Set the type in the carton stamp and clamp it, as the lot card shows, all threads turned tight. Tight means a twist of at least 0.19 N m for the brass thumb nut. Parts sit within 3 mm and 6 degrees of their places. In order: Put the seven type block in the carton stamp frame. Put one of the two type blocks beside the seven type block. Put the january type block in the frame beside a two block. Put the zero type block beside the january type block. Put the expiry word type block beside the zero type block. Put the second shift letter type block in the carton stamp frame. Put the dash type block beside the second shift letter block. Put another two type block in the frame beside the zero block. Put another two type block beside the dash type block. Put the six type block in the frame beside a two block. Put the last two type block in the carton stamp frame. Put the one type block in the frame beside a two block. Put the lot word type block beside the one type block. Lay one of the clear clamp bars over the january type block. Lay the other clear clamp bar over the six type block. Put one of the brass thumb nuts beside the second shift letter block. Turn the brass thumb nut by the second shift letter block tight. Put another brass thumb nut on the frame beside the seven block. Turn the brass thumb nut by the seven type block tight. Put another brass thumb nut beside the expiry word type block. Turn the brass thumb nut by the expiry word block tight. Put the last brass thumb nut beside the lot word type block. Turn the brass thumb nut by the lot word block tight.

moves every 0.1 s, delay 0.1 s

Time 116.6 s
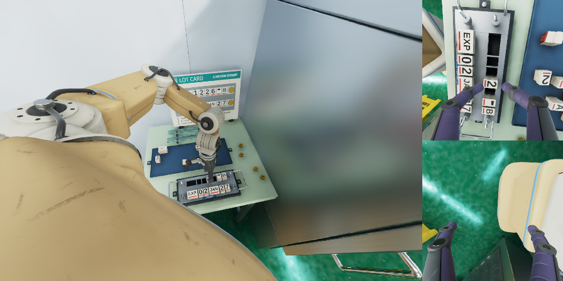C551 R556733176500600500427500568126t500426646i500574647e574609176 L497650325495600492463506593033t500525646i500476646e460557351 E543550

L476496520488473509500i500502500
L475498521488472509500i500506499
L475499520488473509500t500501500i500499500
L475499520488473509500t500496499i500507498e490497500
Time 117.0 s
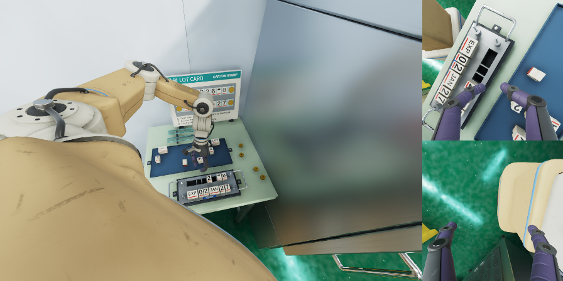C551 R556732176500600500427500568126t500426646i500574647e574609175 L487649333490595470427513567026t500522645i500480646e450554351 E543550

L474499520488473509500t500500501i500498501e498495502
L474499520489473509500e500498501
L474499520489473509500e505502501
L474502518488474510500e516509498
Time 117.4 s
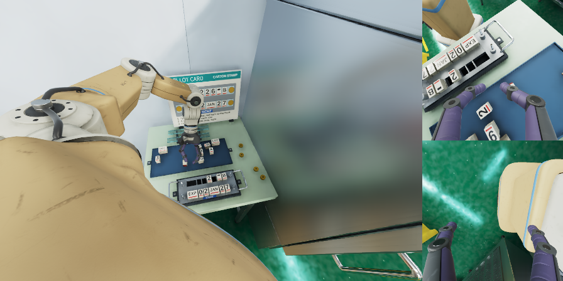C551 R556733176500600500427500568126t500426646i500574647e574609175 L476649342494586450405511530026t500522646i500479646e447553351 E543550

L477506517488474509500e527517497
L485511512492479507500e528522494
L493513507496487504500
L497509502498494502500
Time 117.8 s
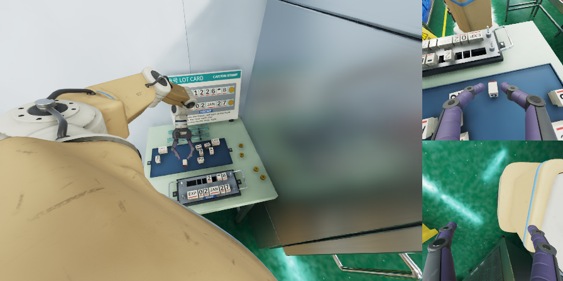C551 R556733176500600500427500568126t500426646i500574647e574609175 L467653349505577436400501493028t500522646i500478647e458562349 E543550

hold
hold
L500499498
hold
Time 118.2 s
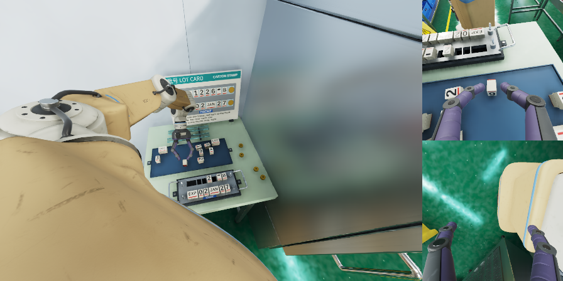C551 R556733176500600500427500568126t500426646i500574647e574609175 L467654349505577436400500492028t500522646i500478647e460564348 E543550

hold
hold
L501505499499499500500
L501511500
L501512499499500500500
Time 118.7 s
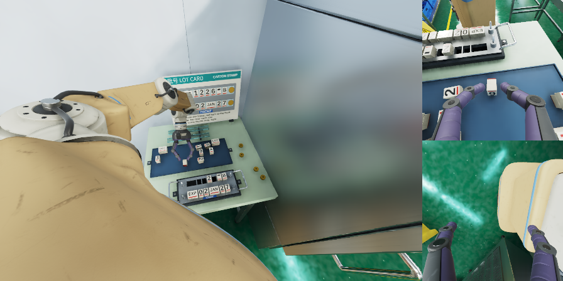C551 R556733176500600500427500568126t500426646i500574647e574609175 L468657349506576435400500491028t500522646i500478647e462567347 E543550

L501511499t500494500i500505500
L500507499
L499503499t500494500i500505500
Lt500498499i500502499
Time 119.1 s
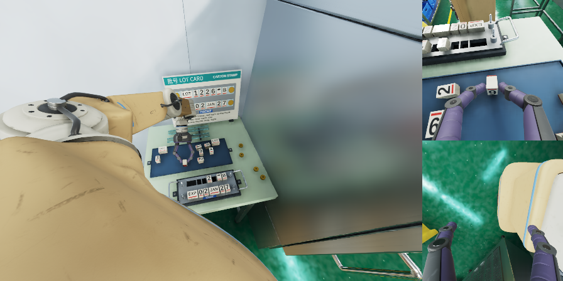C551 R556733176500600500427500568126t500426646i500574647e574609175 L468661349505575434400500491019t500517647i500482647e464571345 E543550

L500498499501499500500t500493497i500509497
L500495499504499500500t500489495i500516493
L499489497506500501500t500487495i500519492e481477513
L498486495509501502500e460470515
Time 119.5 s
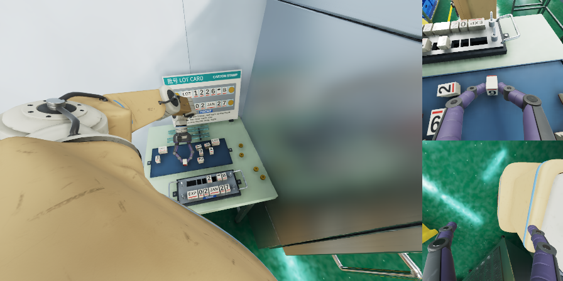C551 R555733176500600500427500568126t500426646i500574647e574609175 L468660349506578437400500490015t500515645i500483646e463570345 E543550

L499487496513501501500
L500488500516501501500
L499489503520501501500
L499491504523500502500
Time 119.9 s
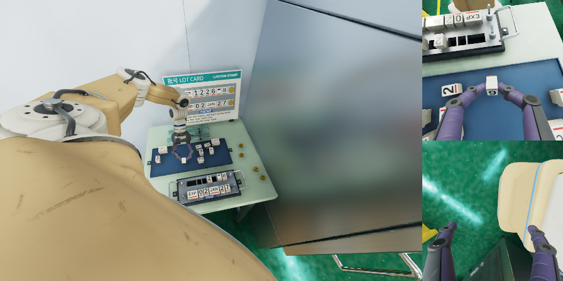C551 R556732176500600500427500568126t500426646i500574647e574609175 L467656350503591459400499492015t500515645i500484646e437556349 E543550

L498493504524499502500
L497496504523500501500
L497497504523500501500
L496498504524500502500
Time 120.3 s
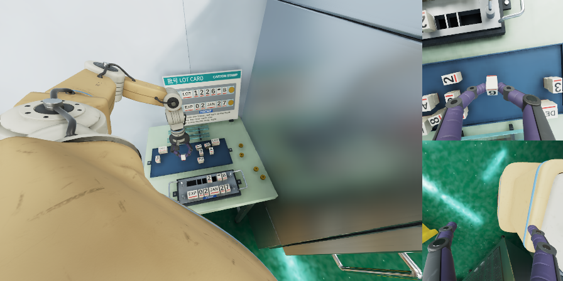C551 R556733176500600500427500568126t500426646i500574647e574609176 L466654353501599489400500491015t500515645i500484646e426553347 E543550

L496498504524500502500
L496498505524500502500
L496500505524500502500
L496502504524500502500
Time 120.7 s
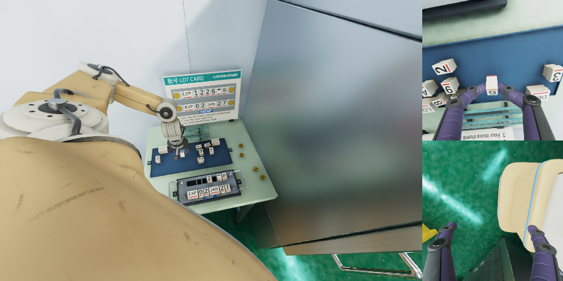C551 R556733176500600500427500568126t500426646i500574647e574609176 L464654357497596528400500491015t500515645i500484646e422554345 E543550

L496504504524501502500
L497506502523501502500
L499508500517500501500
L499509499510500501500
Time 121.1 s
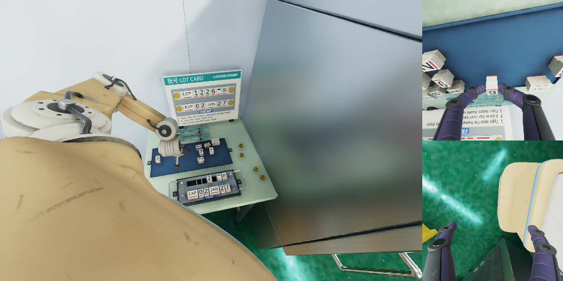C551 R556733176500600500427500568126t500426646i500574647e574609176 L463656359496584554400500491015t500515645i500484646e425560344 E543550

L499506499505500501500
hold
hold
L500499499
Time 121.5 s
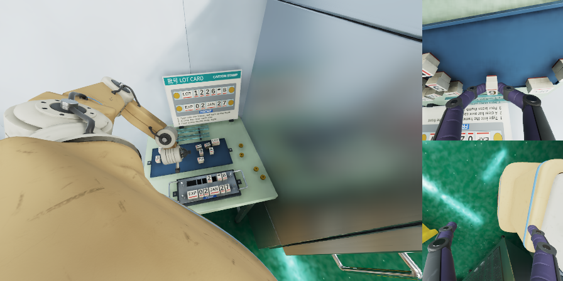C551 R556733176500600500427500568126t500426646i500574647e574609176 L463659359495580560400500491015t500515645i500484646e427563344 E543550

hold
hold
hold
L500500499
L500502499
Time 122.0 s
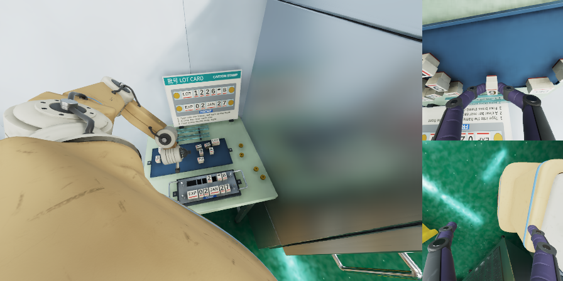C551 R556733176500600500427500568126t500426646i500574647e574609176 L463659359495580560400500491015t500515645i500484646e428563344 E543550

L500502499
L500502498
L500501498
L499500499
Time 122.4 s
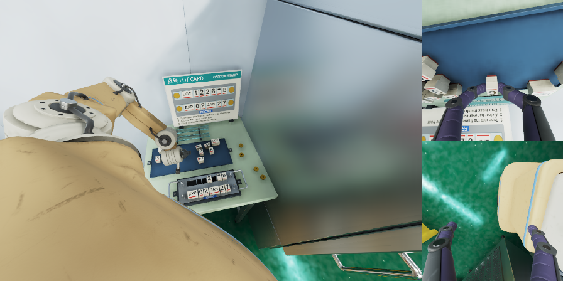C551 R556733176500600500427500568126t500426646i500574647e574609176 L463661359495580560400500491015t500515645i500484646e428564344 E543550

hold
L500499499
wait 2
L500499498
Lt500491497i500514495
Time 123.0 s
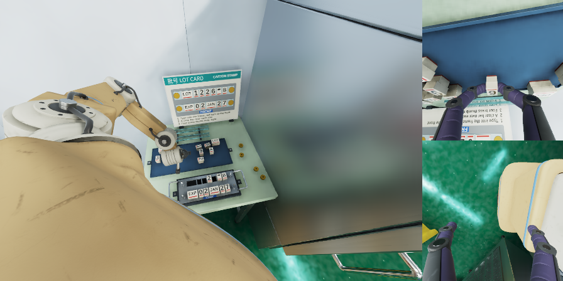C551 R556733176500600500427500568126t500426646i500574647e574609176 L463661359495580560400500491015t500515645i500484646e429564344 E543550

L500499499t500497499i500505499
Lt500501500i500499500
Lt500503500i500497500
Lt500505500i500495500
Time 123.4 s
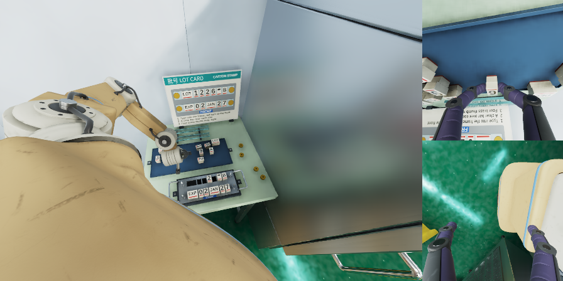C551 R556733176500600500427500568126t500426646i500574647e574609176 L463661359495580560400500491018t500517646i500482646e429564344 E543550

Lt500507500i500494500
Li500496500
Lt500503500
hold
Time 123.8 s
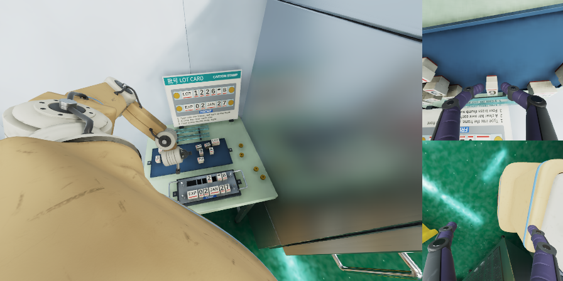C551 R556733176500600500427500568126t500426646i500574647e574609176 L463661359495580560400500491030t500524646i500477646e429564344 E543550

L499498499
L499496499
L500492498
L500487498500501500500t500503500i500498500
L499484499499504501500
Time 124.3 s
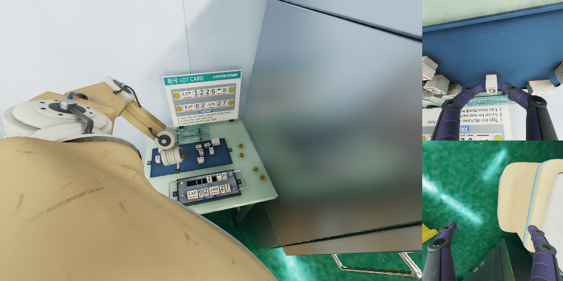C551 R556733176500600500427500568126t500426646i500574647e574609176 L463659359495580559400500491031t500524646i500477646e427563344 E543550

L499485500497508503500t500502500
L499490501493517506500
L499495501490527508500
L499496502488536510500
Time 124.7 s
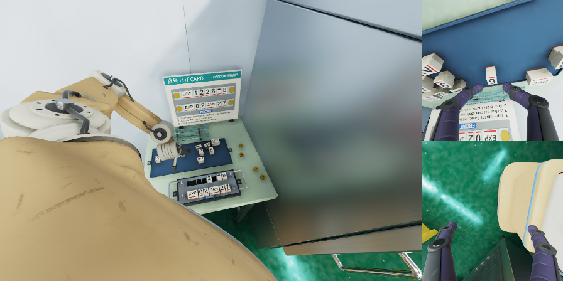C551 R556733176500600500427500568126t500426646i500574647e574609176 L463655360499583555400495505035t500526646i500475646e422557344 E543550

L499497503485543512500
L500497504483548514500
L500498504482551515500
L499499503483547515500
